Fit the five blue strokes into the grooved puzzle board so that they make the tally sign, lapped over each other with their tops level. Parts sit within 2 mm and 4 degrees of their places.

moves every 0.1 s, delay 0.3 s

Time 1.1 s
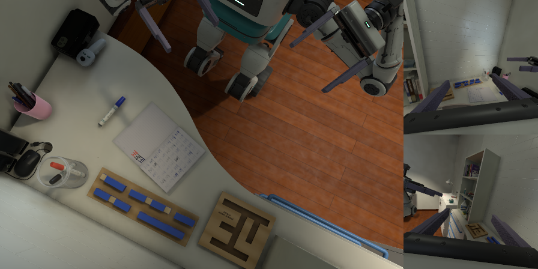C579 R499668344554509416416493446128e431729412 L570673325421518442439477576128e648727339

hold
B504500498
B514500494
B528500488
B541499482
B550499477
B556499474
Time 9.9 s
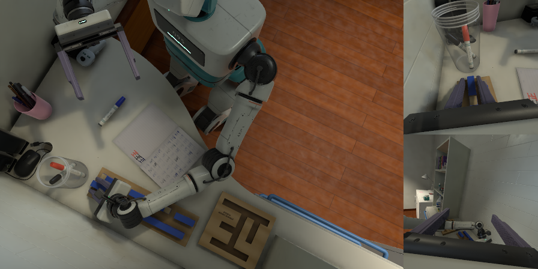C579 R450668311538509408408493461128e395729390 L411770257437571533547500588034e517732272

L500495500
L500489500
L500482500
L500479500
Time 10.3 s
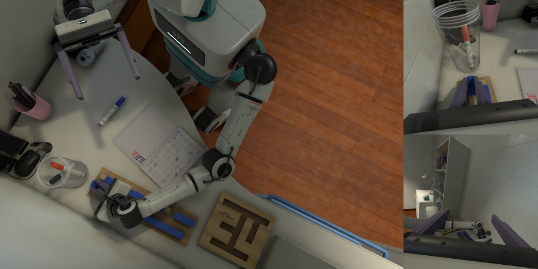C579 R450668311538509408408493461128e395729390 L411769257437571533547500588021e517732271

L500487500
L500496500
hold
L500500500
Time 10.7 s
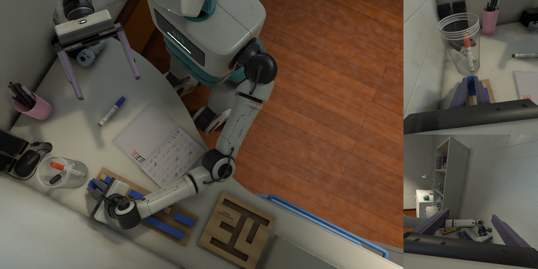C579 R450668311538509408408493461128e395729390 L411762257437571533547500588021e517729270

L501500499500499500500
L507500496500496500500
L514499493500492500500e521511495
L520499490500487500500e530514494
L523499488500484500500
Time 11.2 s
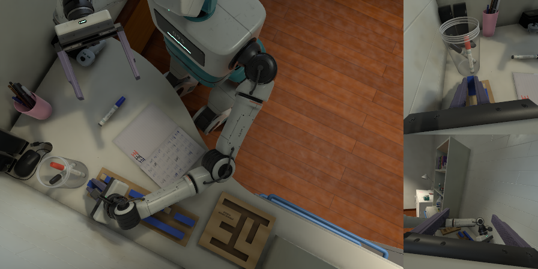C579 R450668311538509408408493461128e395729390 L411762256437571532545500589021e519729270

L524498488501483500500
L525498488501482500500
L525498487500482500500
L525499487500482500500
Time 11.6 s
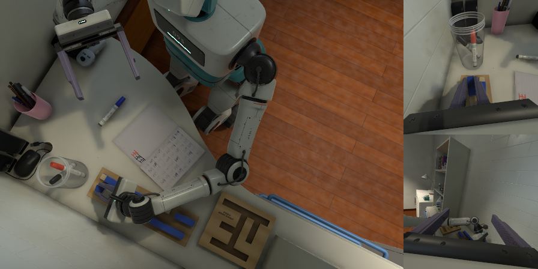C579 R450668311539509408408493461128e395729390 L420761252432571518525500597021e535735267

L524499487501482500500
L524499487501482500500
L525499487500482499500
L525499487500482499500
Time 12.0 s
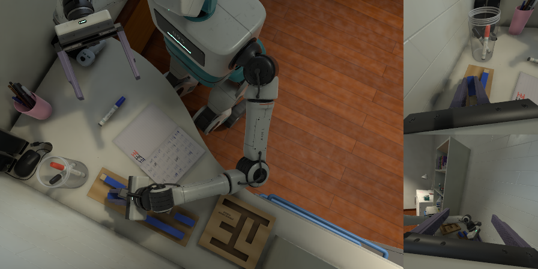C579 R450668311539509408408493461128e395729390 L431760246429570498497500600021e549736266

L525499488500482500500
L525499487500482500500
L526499487500482500500
L526499487501482499500
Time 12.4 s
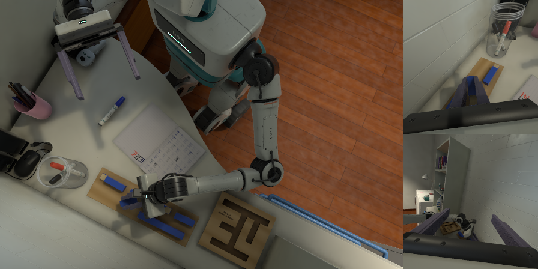C579 R450668311539509408408493461128e395729390 L442760240433571478470500595021e559736267

L525499487501482499500
L525499488500481500500
L526499488500481500500
L526499487500482499500
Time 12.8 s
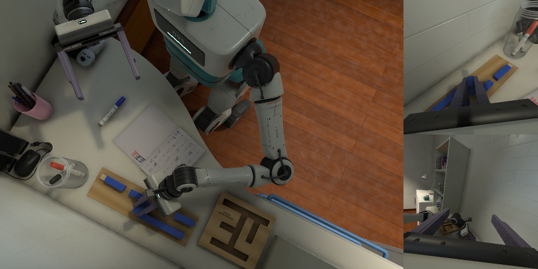C579 R450668311539509408408493461128e395729390 L454759234441571461444500583021e565735268

L526500487500482499500
L526500488500482500500
L526499488500482500500
L526499488500482499500
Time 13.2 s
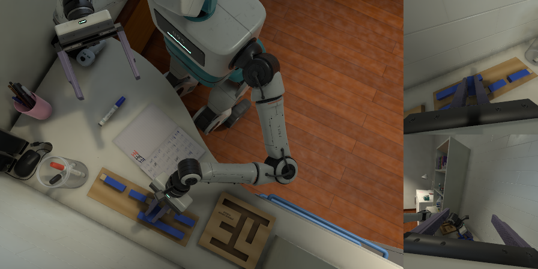C579 R450668311538509408408493461128e395729390 L465759229455571446423500564021e567735269

L526499488500481499500
L526499488500481500500
L526500488500482500500
L526500488500482499500e498492496
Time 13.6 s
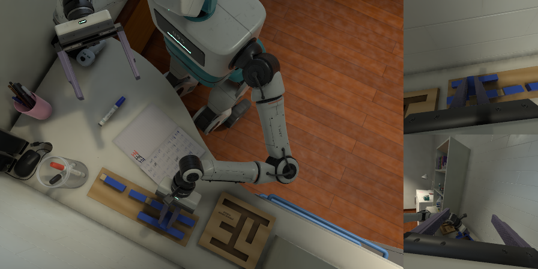C579 R450668311538509408408493461128e395729390 L477758223471571435408500540021e567735269

L525500488500482499500e499485493
L526499488500482500500e500482493
L527499489500482500500e500483494
L526500489500482500500e499484495
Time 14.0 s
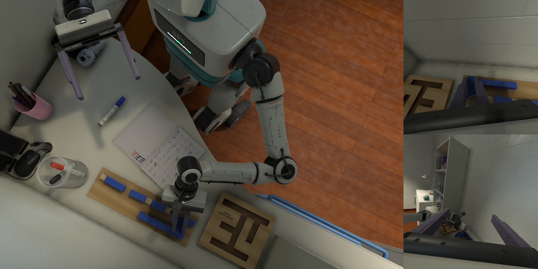C579 R450668311538509408408493461128e395729390 L489758218491571430401500513021e566732267

L526500489500482500500e498485495
L526500489501482500500e498484495
L526500489501482500500e498486496
L526500489500482500500e497485496
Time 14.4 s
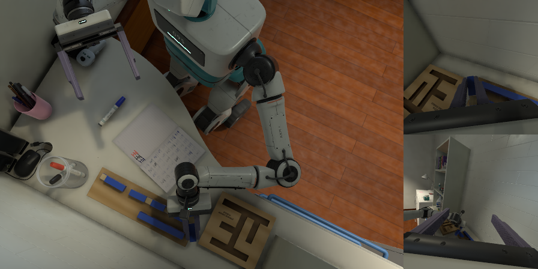C579 R450668311538509408408493461128e395729390 L500758212511571430401500485021e566725265

L526501489500482499500e496486496
L526500489500482500500e497487497
L526500490500482500500e496486497
L526500490500482500500e496486497
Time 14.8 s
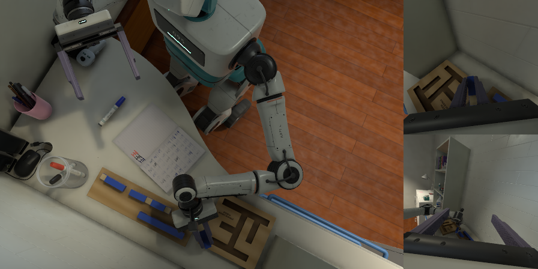C579 R450668311538509408408493461128e395729390 L512758207530571436409500458021e565719263

L525500490500482500500e494487497
L525500490500482500500e493486497
L525500489500482500500e493489498
L525501489500483500500
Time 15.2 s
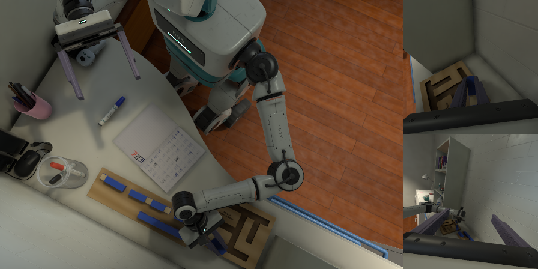C579 R450668311538509408408493461128e395729390 L524758202547571447425500434021e563713262

L522503491500486500500
L518504493499489500500
L513505495499492500500
L509507496500496500500
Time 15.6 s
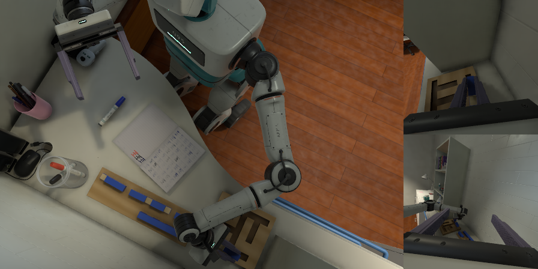C579 R450668311538509408408493461128e395729390 L535759198559571462446501416021e560710261

L504506498
L501504500
L500502500
L500501500500499500500
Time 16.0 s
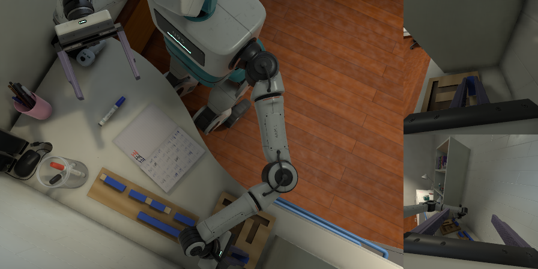C579 R450668311538509408408493461128e395729390 L540762195563571468455500411021e559711261

L500500500
hold
hold
hold
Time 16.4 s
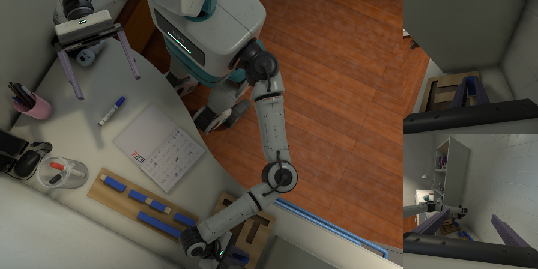C579 R450668311538509408408493461128e395729390 L540762195563571468455500411021e559711261

hold
L501503500
L502506500
L501506500
L500505500
L500505500
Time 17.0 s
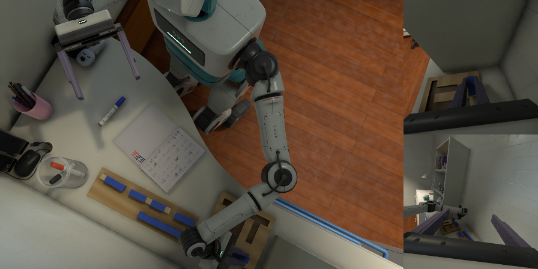C579 R450668311538509408408493461128e395729390 L541764195563571468455500411021e559712261

L500505500
L500504500
L500504500
L500505500
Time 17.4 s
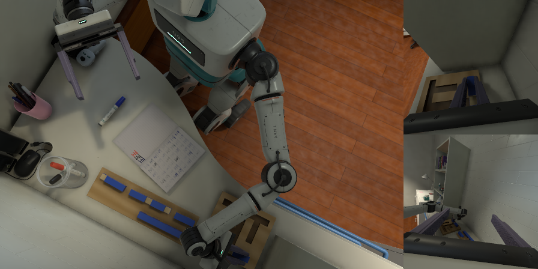C579 R450668311538509408408493461128e395729390 L541766195563571468455500411021e559713261

L500505500
L500504500
L500503500
hold
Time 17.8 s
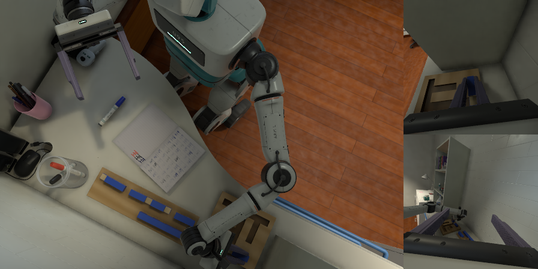C579 R450668311538509408408493461128e395729390 L541768195563571468455500411021e559714261

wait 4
L500501501
hold
L500501501500500500500
hold
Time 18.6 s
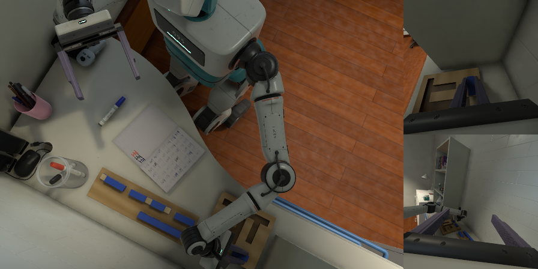C579 R450668311538509408408493461128e395729390 L541769195563571468455500411021e559714261

hold
L500501500500500500515
hold
hold
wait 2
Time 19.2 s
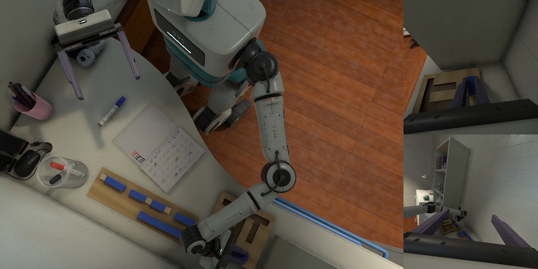C579 R450668311538509408408493461128e395729390 L541769196563570468455500411021e559714261

hold
L500493500500502500500
L500487500500505500500
L498485501500509500500
L495487502500512500500
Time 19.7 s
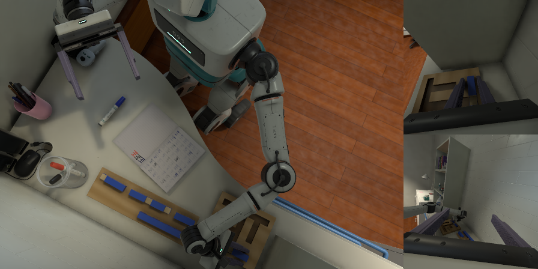C579 R450668311538509408408493461128e395729390 L541769196563570468454500411036e560714261

L491489504500515500500
L487490506500517500500
L485492507500518500500
L484495507501518500500
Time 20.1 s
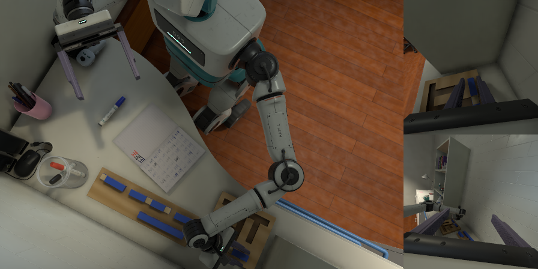C579 R450668311538509408408493461128e395729390 L539763196557570458441500419036e567711262

L484497507501518500500
L483498508500518500500
L483499509500518500500
L483499508500518500500
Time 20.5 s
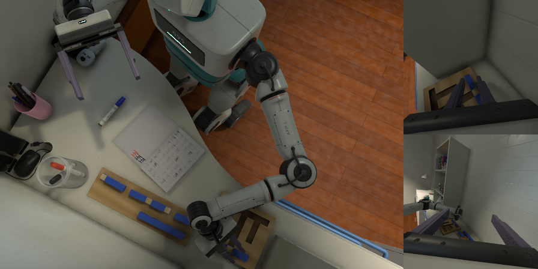C579 R450668311539509408408493461128e395729390 L532759200543571444421500439036e574710264

L483499508500518500500
L483499508501519500500
L483499508501519500500
L483499509500518500500
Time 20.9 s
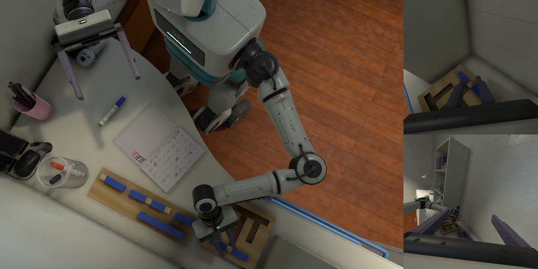C579 R450668311539509408408493461128e395729390 L525759203526570434407500463036e581709267

L483498509500518500500
L482498509500518501500
L482499509501518501500
L483499509501519500500
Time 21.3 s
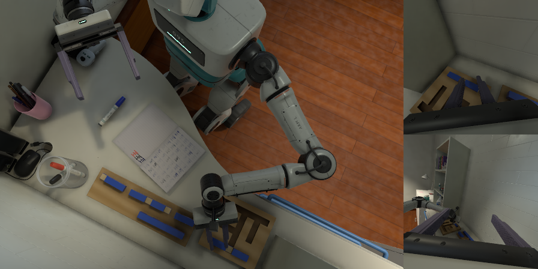C579 R450668311539509408408493461128e395729390 L517758207506570429400501492036e587708270

L483499509500519500500
L483499510500519500500
L483500510500518500500
L483500510500518501500
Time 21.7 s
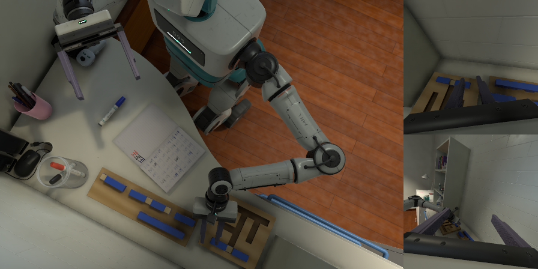C579 R450668311538509408408493461128e395729390 L509757211486571431402500520036e593707274

L483499509500519501500
L483499509500519500500
L483500510501518500500
L483500510501518500500
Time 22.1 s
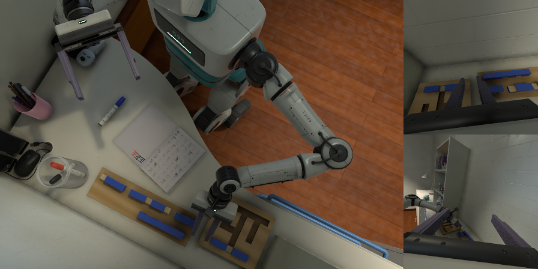C579 R450668311538509408408493461128e395729390 L502757216467570437412500547036e597706277

L483499510500519500500
L483499510500519500500
L483500510500518500500
L483501510500519501500
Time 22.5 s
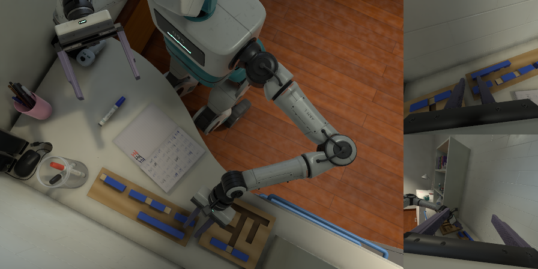C579 R450668311538509408408493461128e395729390 L494757220451571450429500570036e598706278

L484501510500519500500
L484500510500519500500
L483500511500519500500
L483501511500518500500
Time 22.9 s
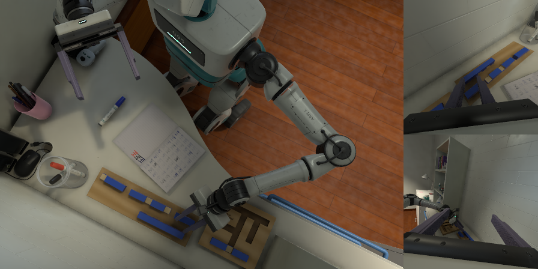C579 R450668311538509408408493461128e395729390 L487757225438571466451500587036e597706277

L483501511500518500500e487500490
L484500511500519500500e485501489
L485500510500519500500e483502489
L484501510500519500500
